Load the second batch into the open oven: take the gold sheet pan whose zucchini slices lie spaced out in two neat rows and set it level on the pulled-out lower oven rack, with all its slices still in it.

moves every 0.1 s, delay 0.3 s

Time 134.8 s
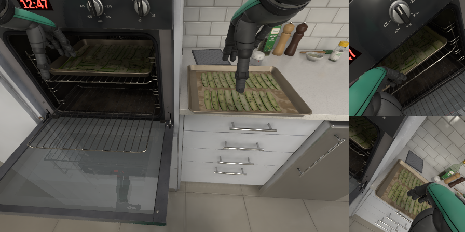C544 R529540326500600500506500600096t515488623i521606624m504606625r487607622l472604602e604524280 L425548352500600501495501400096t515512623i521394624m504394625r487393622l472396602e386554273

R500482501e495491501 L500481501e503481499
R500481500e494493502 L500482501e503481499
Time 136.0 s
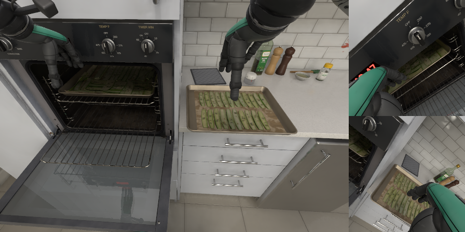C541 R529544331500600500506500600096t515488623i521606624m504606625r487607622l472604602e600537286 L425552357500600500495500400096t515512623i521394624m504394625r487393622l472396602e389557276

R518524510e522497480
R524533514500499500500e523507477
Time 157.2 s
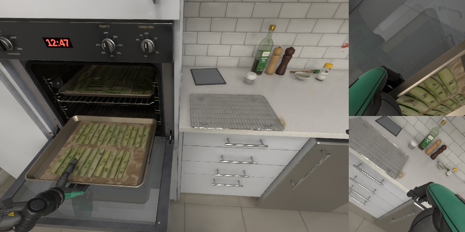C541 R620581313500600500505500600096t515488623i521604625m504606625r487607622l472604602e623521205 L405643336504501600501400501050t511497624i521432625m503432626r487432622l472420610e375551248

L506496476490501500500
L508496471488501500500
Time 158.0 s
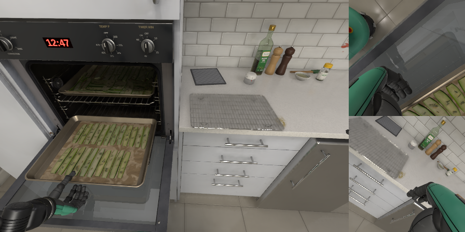C541 R620581313500600500505500600096t515488623i521604625m504606625r487607622l472604602e623521205 L411640318505533594502406533050t511497624i521432625m504432625r487432622l472420610e372538242

L506490503490500500500
L504495511
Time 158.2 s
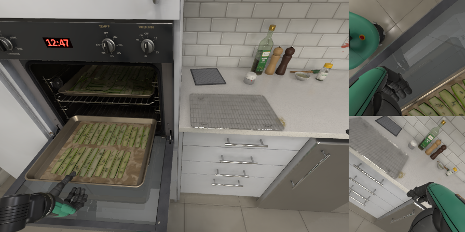C541 R620581313500600500505500600096t515488623i521604625m504606625r487607622l472604602e623521205 L413637316506544590503410544050t511497624i521432625m504432625r487432622l472420610e372536241

L502499519499500500500
L501500525
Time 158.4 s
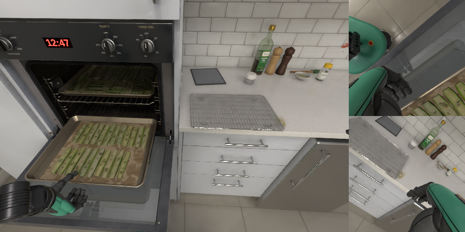C541 R620581313500600500505500600096t515488623i521604625m504606625r487607622l472604602e623521205 L415634316506551586503414551050t511497624i521432625m504432625r487432622l472420610e372535241

L500499530i500501500
L501499534i500503500m500503500r501502499
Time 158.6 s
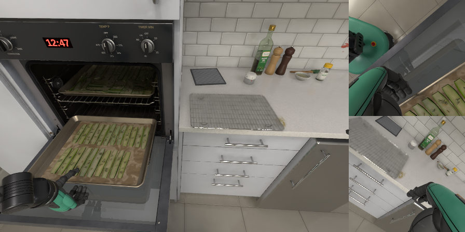C541 R620581313500600500505500600096t515488623i521604625m504606625r487607622l472604602e623521205 L415634319506552585503415552050t511497624i521432625m504432625r487432622l472420610e372538243

L502499535i500505499m500505499r501504498
L501498535i500506499m499507499r501505498e506514519
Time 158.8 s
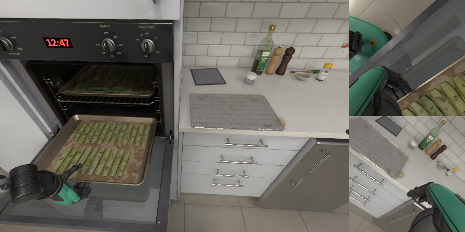C541 R620581313500600500505500600096t515488623i521604625m504606625r487607622l472604602e623521205 L415635325506553585503415553051t511497624i521431626m504431626r487430622l472420610e373541246

L500498534i499506498m499507498r501505498
L500497532i499506498m500507498r501505499
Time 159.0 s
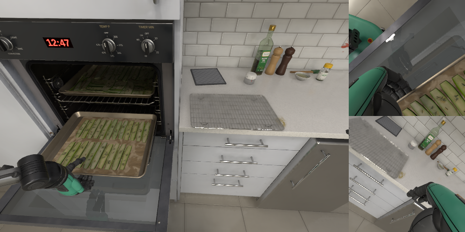C541 R620581313500600500505500600096t515488623i521604625m504606625r487607622l472604602e623521205 L415635332506553585503415552050t511497624i521432626m504432626r488431621l472420610e374545249

L501499525i499504498r500503501
L501498518i500502499m501503498r499500502
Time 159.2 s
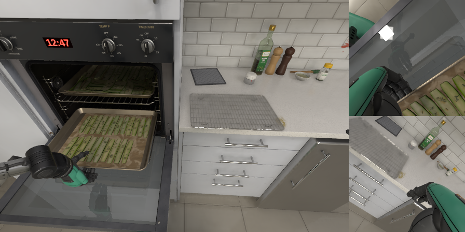C541 R620581313500600500505500600096t515488623i521604625m504606625r487607622l472604602e623521205 L415634339506552585503415552048t511497624i521434625m503434626r488433620l472420610e375547253

L501498511i501499500m502500498r498497502
Li502497501m502498498r497495502
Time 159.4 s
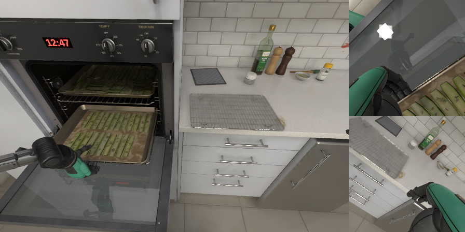C541 R620581313500600500505500600096t515488623i521604625m504606625r487607622l472604602e623521205 L416635345506552585503415552047t511497624i520435624m503435625r488435621l472420610e376550256

Li502497502m502498499r498495500
Lm500500499
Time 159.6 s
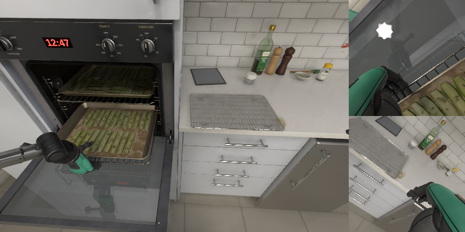C541 R620581313500600500505500600096t515488623i521604625m504606625r487607622l472604602e623521205 L416635348506552585503415552048t511497624i521434625m504434625r487433622l472420610e377551257

Li499502501m498503501r501501498
L499499496i498505499m497505501r502503499
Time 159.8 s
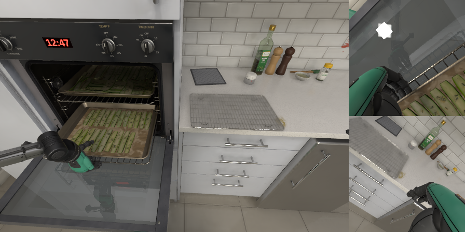C541 R620581313500600500505500600096t515488623i521604625m504606625r487607622l472604602e623521205 L416634348506552585503415552051t511497624i522431626m506431624r486430623l472420610e377551258

L499498490i497507498m497508501
L499494481i497507497m498509500
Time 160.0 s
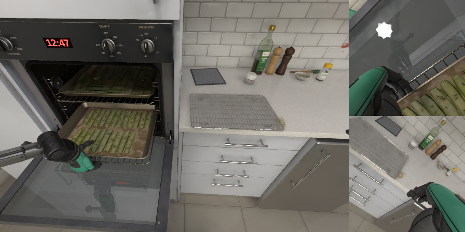C541 R620582313500600500505500600096t515488623i521604625m504606625r487607622l472604602e623521205 L416634348505552585503415552052t511497624i522430627m505430625r486429622l472420610e377551258

L498489471i499504497m500506499
L497484463499500501500i501498500m501498499
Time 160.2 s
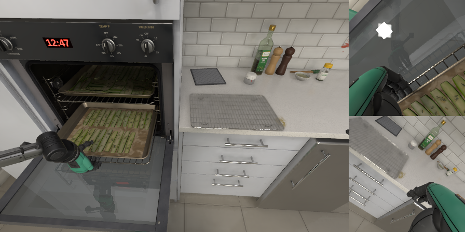C541 R620582313500600500505500600096t515488623i521604625m504606625r487607622l472604602e623521205 L416634346506552585503415552048t511497624i520434626m503434626r487431622l472420610e376550256

L497479459i502495501m502494499
L497477460500500500500i501496502m501494500
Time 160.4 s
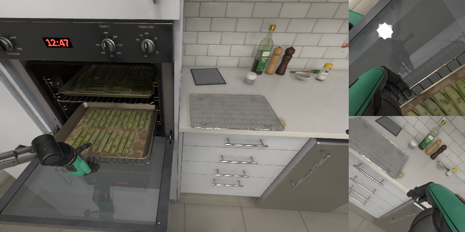C541 R620582313500600500505500600096t515488623i521604625m504606625r487607622l472604602e623521205 L415631338505552585503415552043t511497624i519438623m502439625r487432622l472420610e374546252

L498478463i501498501
L498482470
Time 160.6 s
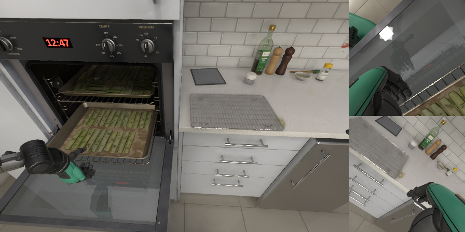C541 R620582313500600500505500600096t515488623i521604625m504606625r487607622l472604602e623521205 L415627332505553585504415552046t511497624i520435624m503436625r487432622l472420610e373540246

L499487480
L499493489
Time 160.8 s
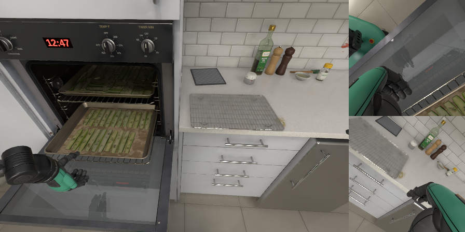C541 R620581313500600500505500600096t515488623i521604625m504606625r487607622l472604602e623521205 L414623323505552585503415552049t511497624i521433625m504433625r487432622l472420610e372533240

hold
L499499499
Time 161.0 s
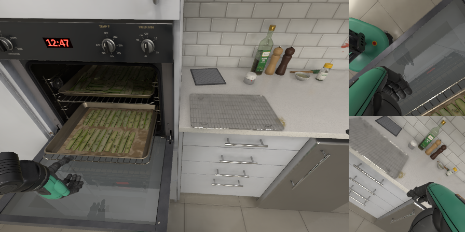C541 R620582313500600500505500600096t515488623i521604625m504606625r487607622l472604602e623521205 L414620319505552585503415552049t511497624i521433625m504433625r487432622l472420610e372529236

L500500500
hold
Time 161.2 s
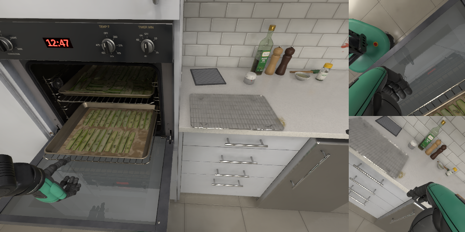C541 R620582313500600500505500600096t515488623i521604625m504606625r487607622l472604602e623521205 L414619318505552585503415552049t511497624i521433625m504433625r487432622l472420610e372528235

hold
hold
hold
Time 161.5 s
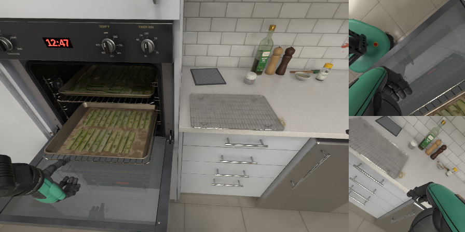C541 R620581313500600500505500600096t515488623i521604625m504606625r487607622l472604602e623521205 L414619317505552585503415552049t511497624i521433625m504433625r487432622l472420610e372528235

hold
hold
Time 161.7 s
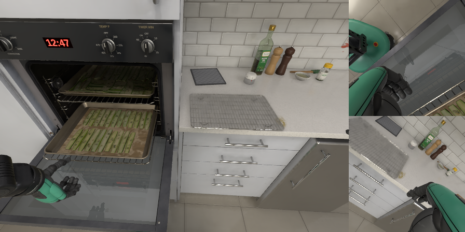C541 R620581313500600500505500600096t515488623i521604625m504606625r487607622l472604602e623521205 L414619317505552585503415552049t511497624i521433625m504433625r487432622l472420610e372528235

L500499500
hold
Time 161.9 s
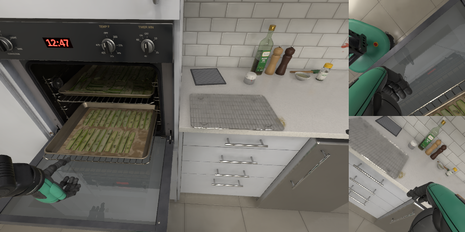C541 R620582313500600500505500600096t515488623i521604625m504606625r487607622l472604602e623521205 L414619317505552585503415552049t511497624i521433625m504433625r487432622l472420610e372528235

hold
hold
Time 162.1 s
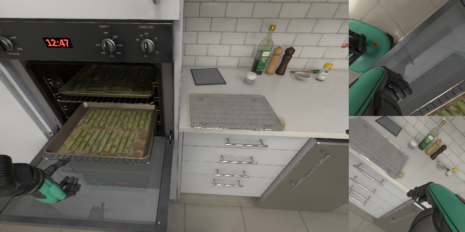C541 R620581313500600500505500600096t515488623i521604625m504606625r487607622l472604602e623521205 L414619317505552585503415552049t511497624i521433625m504433625r487432622l472420610e372528235

hold
hold
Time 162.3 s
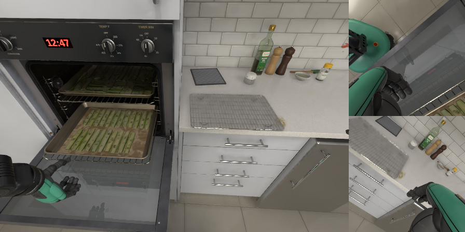C541 R620581313500600500505500600096t515488623i521604625m504606625r487607622l472604602e623521205 L414619317505552585503415552049t511497624i521433625m504433625r487432622l472420610e372528235

done
